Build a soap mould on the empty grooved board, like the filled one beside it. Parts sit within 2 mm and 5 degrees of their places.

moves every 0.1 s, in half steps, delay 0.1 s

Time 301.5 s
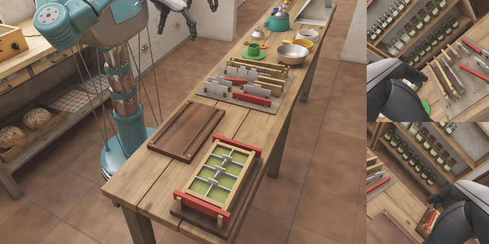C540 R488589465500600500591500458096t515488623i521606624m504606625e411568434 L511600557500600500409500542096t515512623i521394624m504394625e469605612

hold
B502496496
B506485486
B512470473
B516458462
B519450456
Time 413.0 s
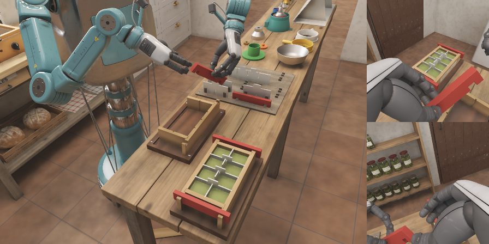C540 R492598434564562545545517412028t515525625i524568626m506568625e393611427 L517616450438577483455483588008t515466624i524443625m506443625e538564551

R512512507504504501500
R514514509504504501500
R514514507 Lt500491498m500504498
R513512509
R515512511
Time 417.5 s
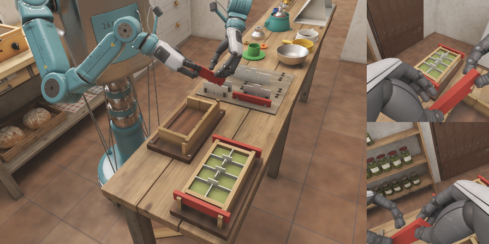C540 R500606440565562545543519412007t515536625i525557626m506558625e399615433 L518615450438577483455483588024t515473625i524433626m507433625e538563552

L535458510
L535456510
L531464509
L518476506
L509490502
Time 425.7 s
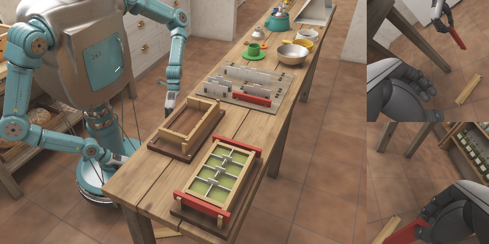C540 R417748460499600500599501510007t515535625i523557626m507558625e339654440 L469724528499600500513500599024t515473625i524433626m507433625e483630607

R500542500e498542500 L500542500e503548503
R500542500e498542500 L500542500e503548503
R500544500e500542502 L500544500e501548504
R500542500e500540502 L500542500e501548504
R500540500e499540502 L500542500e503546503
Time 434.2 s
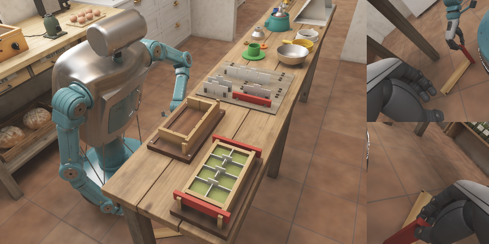C540 R418832458503599511600496505007t516535625i524556626m507558625e368719448 L469775528500600500513500599024t515473625i524433626m507433625e485688611

hold
R501502498
R501504498499498502500
R501506498
R500506498
R500506498
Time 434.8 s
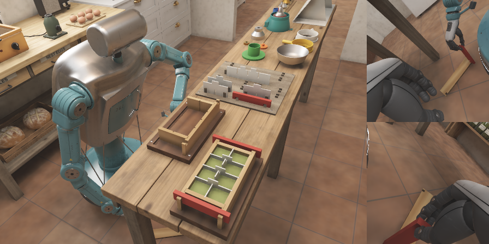C540 R418833457502599510600497506007t516535625i524556626m507558625e370719448 L469775528500600500513500599024t515473625i524433626m507433625e485688611

hold
R500502498
hold
hold
R493500498501508496500
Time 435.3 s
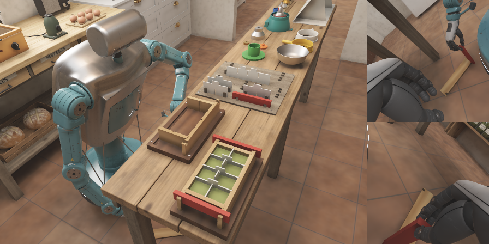C540 R418834457502599510600497506007t516535625i524556626m507558625e371719448 L469775528500600500513500599024t515473625i524433626m507433625e485688611

R487500497500516492500
R484500500502520489500
R485502499502518489500t502517494i498489495
R487502499502514491500
R489500498502512493500
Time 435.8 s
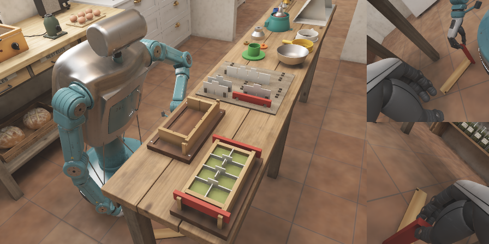C540 R415834457511599510599489493007t515535625i525556626m507558625e371720452 L469775528500600500513500599024t515473625i524433626m507433625e485688611

hold
hold
R502496500
R502492500
R500490500
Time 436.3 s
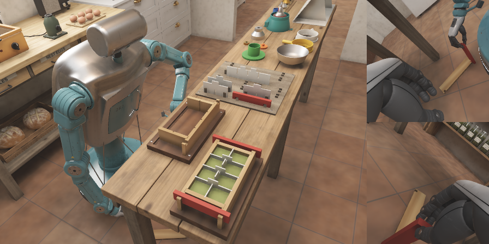C540 R414833457514598511599487489007t515535624i525556625m507558625e372720453 L469775528500600500513500599024t515473625i524433626m507433625e485688611

R498488500t504517494i497490496m499492497
R500486500
R500482500
R500480498
R500478500
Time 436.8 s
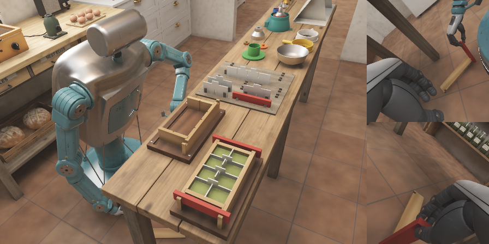C540 R414830457514598511599488489007t515535624i525556626m506558626e364718453 L470775528500600500513500599024t515473625i524433626m507433625e485688611

R500480500
R500482500
R500486500
R500490500
hold
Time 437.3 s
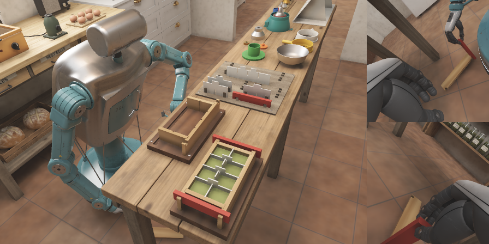C540 R414825456514598511599488489007t516536624i525557626m506559626e357716452 L470775528500600500513500599024t515473625i524433626m507433625e485688611

hold
hold
R502494500500500502500
R504488501501500504500
R506484501499500506500
R506480501500500510500
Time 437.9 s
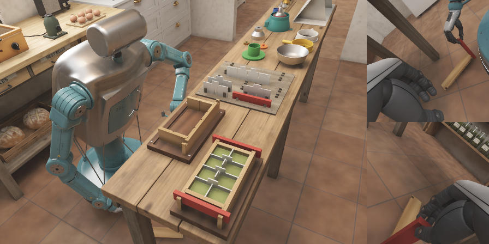C540 R415824456512599511599489489007t516536624i525557626m506559626e355715452 L470775528500600500513500599024t515473625i524433626m507433625e485688611

R508476498501500512500
R508472500501500514500
R508470500502500516500
R510468500502500518500
R512468499502500518500
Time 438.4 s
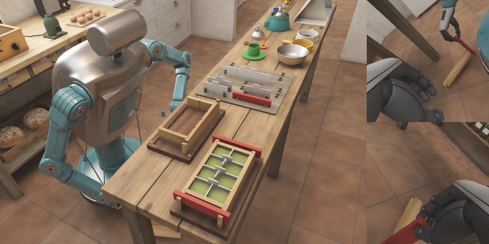C540 R416818456500599512599502489007t516536624i525557626m506558626e350712448 L469775528500600500513500599024t515473625i524433626m507433625e485688611

R512468499502500518500
R514468499503500520500t504516495i497488496m499491495
R514470499503500520500
R513472501502500518500
R510474500502500518500
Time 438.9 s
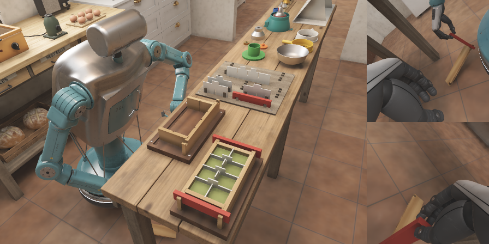C540 R419809456482597514597520489007t516536625i525557626m506558625e350710443 L470775528500600500513500599024t515473625i524433626m507433625e485688611

R512476499502500518500
R510480500502500518500
R510482500502500516500t502517495m500493497
R510482500501500514500
R506478501500500510500
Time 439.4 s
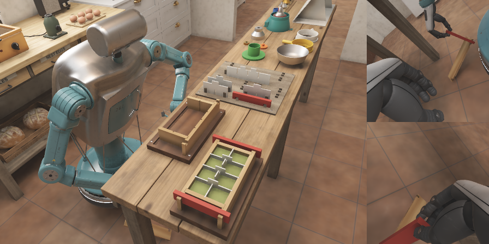C540 R421803456466593516593535489007t517535625i525557626m506558625e354712439 L469775528500600500513500599024t515473625i524433626m507433625e485688611

R502472501
R500468498500500502500
R500468498
R500470500
R500472500
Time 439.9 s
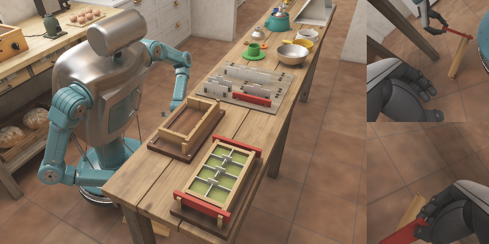C540 R421796456462591516591540490007t516536625i525557626m506558625e353711438 L469775528500600500513500599024t515473625i524433626m507433625e485688611

R500476500500500502500
R500482500
R500490500
R500496500
hold
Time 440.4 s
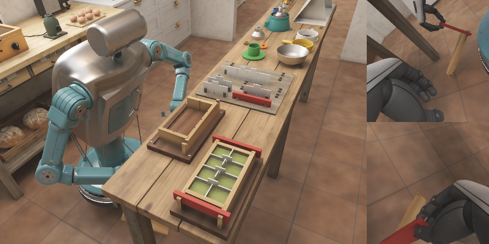C540 R421791456461591516591541490007t516535625i525557626m506558625e352710436 L470775528500600500513500599024t515473625i524433626m507433625e485688611

hold
hold
hold
hold
hold
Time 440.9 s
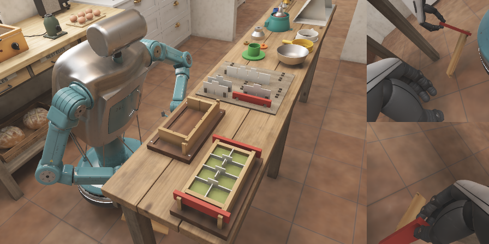C540 R421791456461591516591541490007t516535625i525557626m506558625e352710436 L469775528500600500513500599024t515473625i524433626m507433625e485688611

hold
hold
hold
Rt501516494
hold
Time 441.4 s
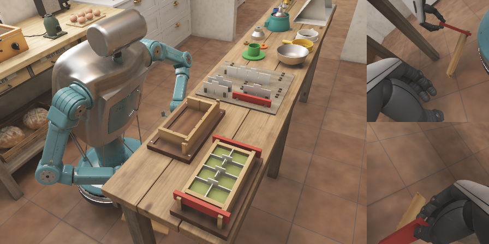C540 R421791456461591516591541490007t516535625i525557626m506558625e352710436 L469775528500600500513500599024t515473625i524433626m507433625e485688611

hold
hold
hold
hold
hold
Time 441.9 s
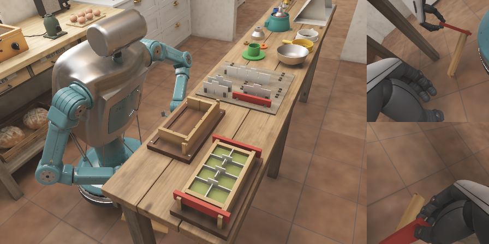C540 R421791456461591516591541490007t516535625i525556626m506558625e352710436 L469775528500600500513500599024t515473625i524433626m507433625e485688611

hold
hold
hold
hold
hold
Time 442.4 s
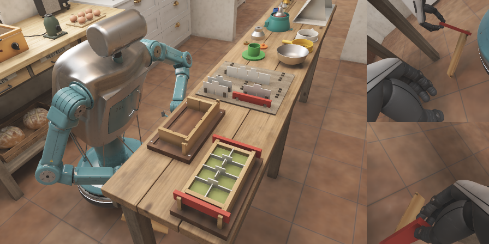C540 R421791456461591516591541490007t516535625i525556626m506558625e352710436 L469775528500600500513500599024t515473625i524433626m507433625e485688611

hold
hold
R500498500 L500498500
R502494500 L500494500
R502486500e500488500 L502486500e494488501
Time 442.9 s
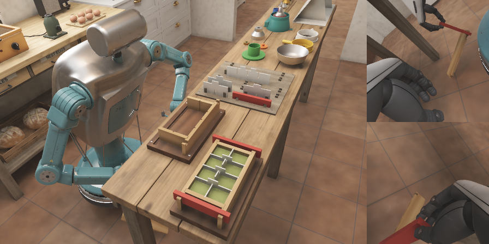C540 R421791456461591516591541490007t516535625i525556626m506558625e352710436 L469774528500600500513500599024t515473625i524433626m507433625e485688611

R502476500e499478502 L502478500e490478502
R502468500500500498500e497470505 L500470500500500498500e490472500
R500464500e496468507 L500466500e492466502
R500456498e496464507 L500456500e492460502
R500450500e495460505 L500450500e493456504
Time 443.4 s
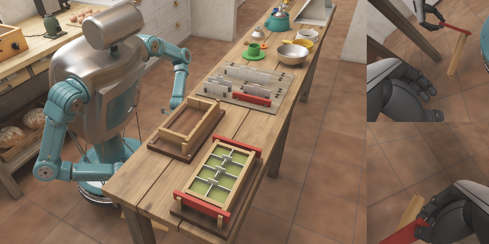C540 R422784456462591516591540490007t516535625i525556626m506558625e351704437 L470768528501600500513500599024t515473625i524433626m507433625e484682612

R500446500e495460503 L500446498e493454504
R500450500e495460505 L500450500e493456504
R502456500e497462505 L500456500e492458502
R500458500e497462505 L500460500e494458499
R500458500e497460505 L500458500e494458499
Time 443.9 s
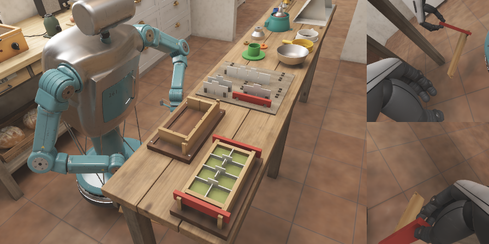C540 R422771456462591516591540489007t516535625i525556626m506558625e350694439 L470755527501600500513500599024t515473625i524433626m507433625e482671613

R500456500e497460505 L500458500e492456502
R500456500e497460505 L500456500e492456502
R500458500e497460505 L500458500e494458499
R500456500e497460505 L500458500e494456501
R500456500e497460505 L500458500e494458499
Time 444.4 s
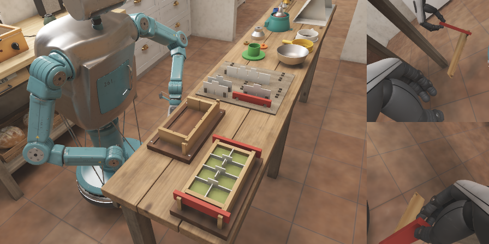C540 R422759456462591516591540490007t516535625i525556626m506558625e350683440 L470743527501600500513500599024t515473625i524433626m507433625e480659613

R500458500e499460504 L500460500e494458499
R500460500e499460504 L500462500e494458499
R502458500e499460504 L500458500e494456501
R500458500e499460504 L498456500e494456501
R500458500e497460505 L500458500e494458499
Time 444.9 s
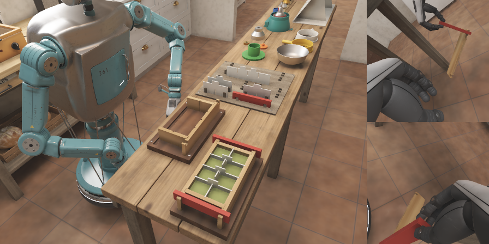C540 R422748456462591516591540489007t516535625i525556626m506558625e350673441 L470732527501600500513500599024t515473625i524433626m507433625e478648613

R500460500e499460504 L500460500e494460499
R500458500e499460504 L500458500e494458499
R500458502e499458504 L500460500e494458499
R500456502e499458504 L500458500e494456499
R500456500e499458504 L500458500e494456499
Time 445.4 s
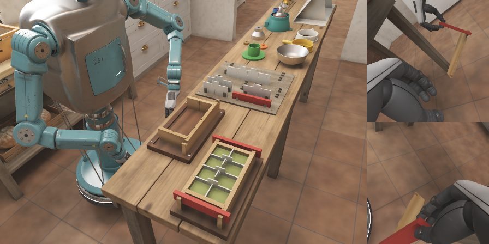C540 R422737456462591516591540489007t516535625i525556626m506558625e349662442 L470721527501600500513500599024t515473625i524433626m507433625e476637613

R500456500e497458505 L500456500e494456499
R500458500e499458504 L500458500e494456499
R498458500e499458504 L500460500e494458499
R500458500e499458504 L500458500e494458499
R500458500e499458504 L498458500e494456499
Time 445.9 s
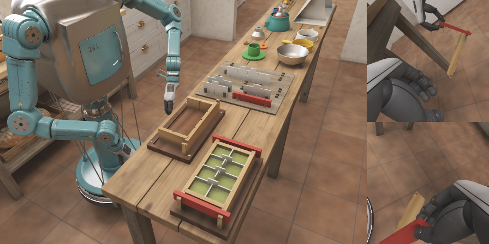C540 R422726456462591516591540490007t516535625i525556626m506558625e349651444 L470710528501600500513500599024t515473625i524433626m507433625e475625613

R500456500e499458504 L498458500e494456499
R500456500e499458504 L500458500e494458499
R500458500e499458504 L500460500e494458499
R500460500e501458506 L500462500e494458499
R500466500e502458508 L500466500e493460498
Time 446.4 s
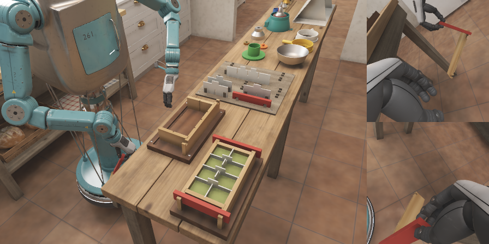C540 R422715456462591516591540489007t516535625i525556626m506558625e349640445 L470699528501600500513500599024t515473625i524433626m507433625e473614613

R500472500e504462507 L500472500500500502500e493466496
R498480500e503474503 L498480500e495476497
R500486500e500486502 L500488502e496488501
R500494500502500501500e500496502
L500498500
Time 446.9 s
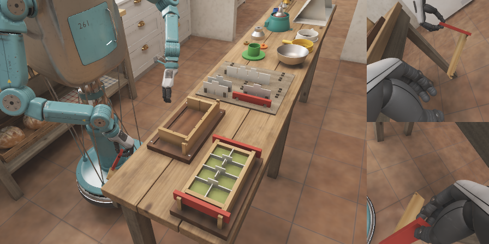C540 R421709456462591516591540490007t516535625i525556626m506558625e350631446 L469692528500600500513500599024t515473625i524433626m507433625e472606612

R500498500500500500500
hold
L500498500
hold
hold
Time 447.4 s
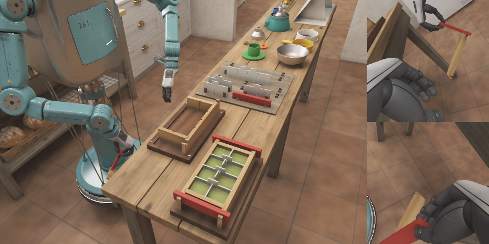C540 R421708456461591517591541490007t516535625i525556626m506558625e350631447 L469692528500600500513500599024t515473625i524433626m507433625e471606612

hold
hold
Rt503516495i497488495m499492496
hold
L498500500500498502500t500503500i500497500m500497500
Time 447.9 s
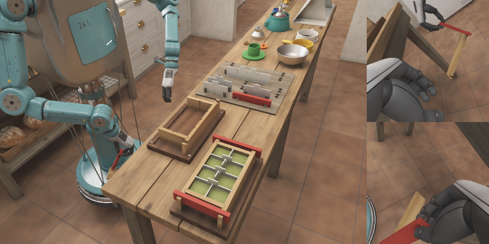C540 R421708456461591517591541490007t516535625i525556626m506558625e350631447 L469692528500600500513500599024t515473625i524433626m507433625e471606612

L497502503501496504500t500504500i500496500m500496500
L491506506502492510500
L487510507505486513500
L484512510506482517500
L480514511507478521500
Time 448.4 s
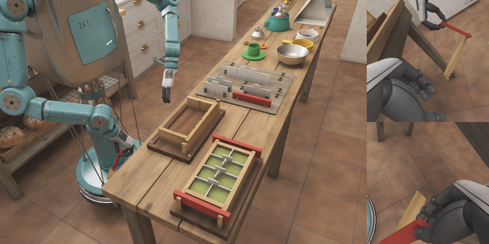C540 R421708456461591517591541490007t516535625i525556626m506557625e350631447 L468693529493600502507498600032t515476625i524430626m507430625e471607612

L476514512508474525500
R500496502 L476514512509474527500
R503494503 L476512512509474527500
R504492507500498500500 L478512510508472525500
R507488511 L477512508508472525500
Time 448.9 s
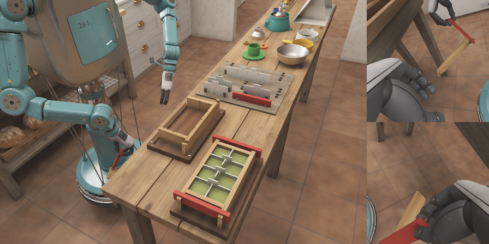C540 R421708457461591517591541490007t516535625i525556626m506557625e350631447 L461697532470595505486490598032t515477625i524429626m507429625e468609613

R510484514500496500500 L478512510508472525500
R513480518 L479510507508474525500
R515474521500496500500 L479510505508474525500
R516470525500496500500 L481508505510472524500
R519468528500494500500 L481508505510472524500
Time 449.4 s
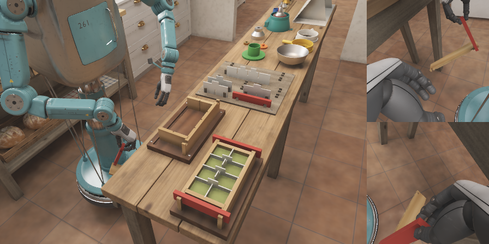C540 R424703461461591516591541493007t516535625i525556626m506557625e351632448 L454699534449586502465477591032t515477625i524429626m507429625e465611613

R521466534500494500500 L482508502508472525500
R524462537500494500500 L482508502508472525500
R525458537500494500500t502517494m500493497 L484506502510472522500
R526456539500492500500 L485506499510472522500
R524454541500492500500 L484506500510472524500
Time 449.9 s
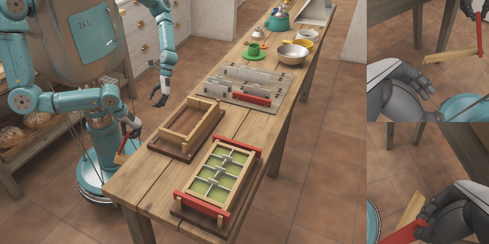C540 R430694469460591513591541497007t516535625i525556626m506557625e356633450 L449701534431572493450460577032t515477625i524429626m507429625e462614614

R526454541500492500500 L485506499508472525500
R527454543500492500500 L487506497508472523500
R529454542500492500500 L487506497510472522500
R526456541500492500500 L489504497510472522500
R525456537500494500500e542496502 L491504496510472524500
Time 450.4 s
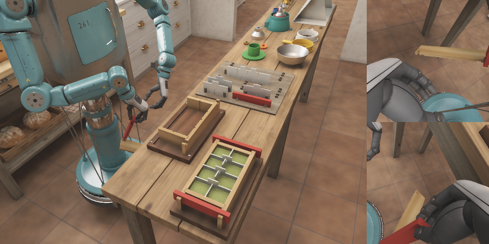C540 R437682480459591510591541504007t516535625i525556626m506558625e365634454 L444702533421557479443442559032t515477625i524429626m507429625e459616614

R524458537500494500500e546490487 L490506494510472524500
R523462536500494500500e547486482 L492506492510472522500
R520466532500494500500e546484485 L492504494510470522500
R517468529502494500500e542484486 L494504493508470523500
R516472525e538484487 L496506493508472523500
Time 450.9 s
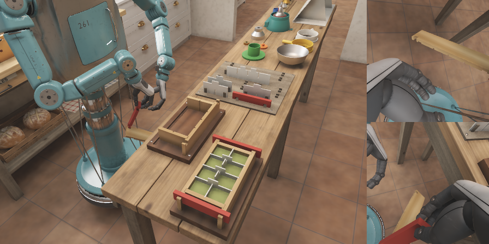C540 R443672490459591507591541509007t515535625i525556626m506558625e377632452 L442703531418542462445426538032t515477625i524429626m507429625e457618613

R513476521500496500500e535486490 L496506493510472522500
R511480518500496500500e527488493 L496504493510472522500
R509484512e521490495 L498504490510472522500
R506488509e517492496 L500506490510472522500
R503494505 L500506490508470523500
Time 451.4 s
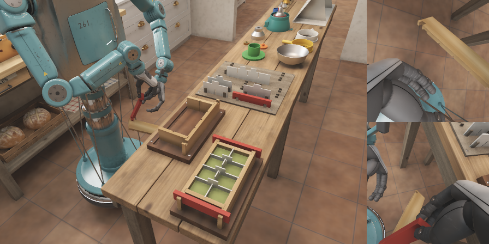C540 R446666495458591506591541512007t515535625i525556626m506558625e385628449 L441703528423528443455413518032t515477625i524429626m507429625e454620613

R503496503500498500500 L500506490508470523500
L500506492510472524500
L502506491510472524500
L503506489508472523500
L503506489508470523500
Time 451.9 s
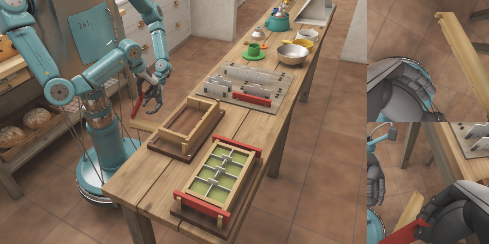C540 R447665496458591505590541513007t515535625i525556626m506558625e387627449 L442705525435518426473404500032t515477625i524429626m507429625e452622612

L503506489508470523500
L503508489508472523500e498504492
L505508488508472523500
L508508490510472522500
L505508488508472525500
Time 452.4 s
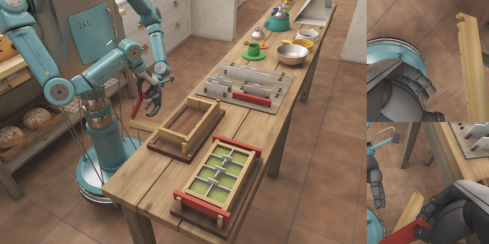C540 R447665496458591506590541513007t515535625i525556626m506558625e387627449 L444706521454512412495401489032t515477625i524429626m507429625e450624610

L507508488508472523500
L507508488508470523500
L508506490508470523500
L510508489508472525500
L509508487508472525500
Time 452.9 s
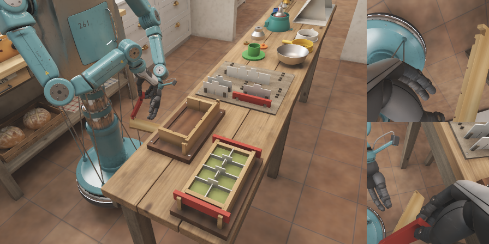C540 R447665496458591506590541513007t515535625i525556626m506558625e387627449 L446708518476511403521404484032t515477625i524429626m507429625e448626608

L509508487506472523500
L507508488506472523500
L508510490506472523500
L509508487505474521500
L508506490504478517500
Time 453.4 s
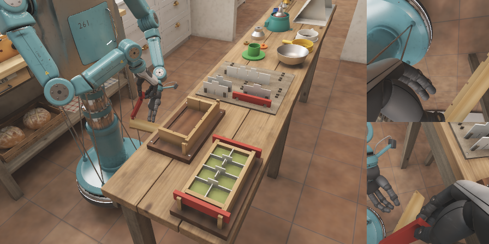C540 R447665496458591506590541513007t515535625i525556626m506558625e387627449 L450711515499514401546412487032t515477625i524429626m507429625e446628605

L506504492503484514500
L503504495502488510500
L503502497501492506500
hold
hold
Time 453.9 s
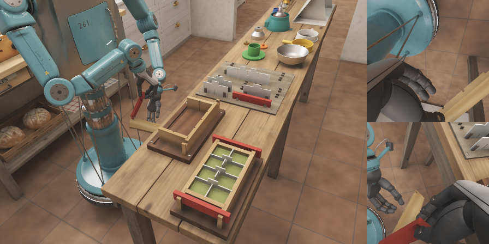C540 R447665496458591506590541513007t515535625i525556626m506558625e387627449 L452712513511517402557418492032t515477625i524429626m507429625e445629603

hold
hold
L501500494504502501500
L503500487508502500500
L504500483508502498500
L504500485508502498500
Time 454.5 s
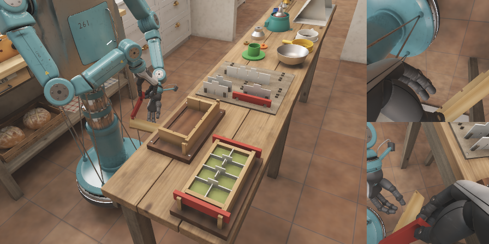C540 R447665496458591506590541513007t515535625i525556626m506558625e387627449 L452712511511520403557419489032t515477625i524429626m507429625e448628602

L504502483
L503504479
L501506477
L503506477
L503506477
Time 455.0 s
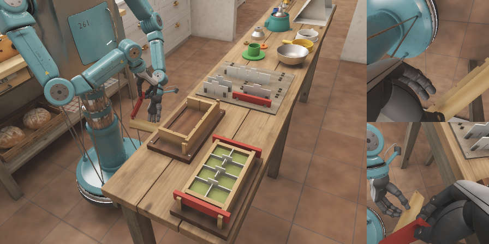C540 R447665496458591506590541513007t515535625i525556626m506558625e387627449 L453713506510523403557419486032t515477625i524429626m507429625e451628597

L503506479
L502504483
L502502489
hold
L500500498
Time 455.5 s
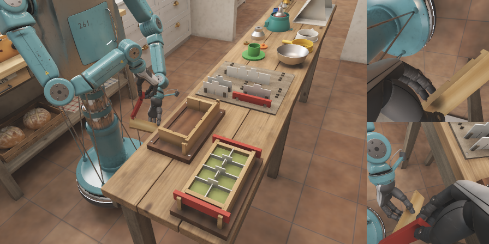C540 R447665496458591506590541513007t515535625i525556626m506558625e387627449 L453714502510523403557419486032t515477625i524429626m507429625e451630592

hold
hold
Lt500493500i500506500m500505500
hold
Lt500493500i500506500m500505500
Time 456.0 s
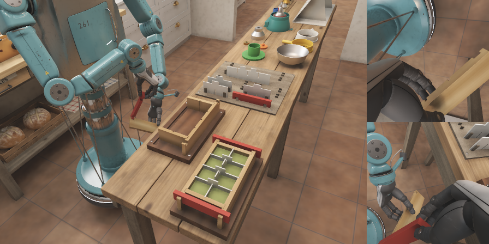C540 R447665496458591506590541513007t515535625i525556626m506558625e387627449 L453714501510523403557419486027t515474625i524432626m507432625e451630592

Lt500494500i500506500m500505500
Lt500494500i500506500m500505500
Rt503517494i496488495 Lt500494500i500506500m500505500
Lt500494500i500507500m500505500
Lt500498500i500505500m500505500
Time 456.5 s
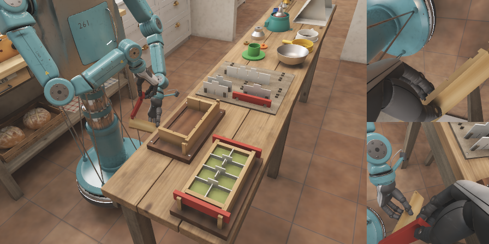C540 R447665496458591506590541513007t516535625i524556626m506558625e387627449 L453714501510523403557419486011t515465625i524440626m507439625e451630592

Lt500499499i499501499m500505500
Lt500495498i499504498m500501499
Lt500489497i499506498m499502498
Lt501484495i499508498m499504497
Lt501482494i498509497m499506497
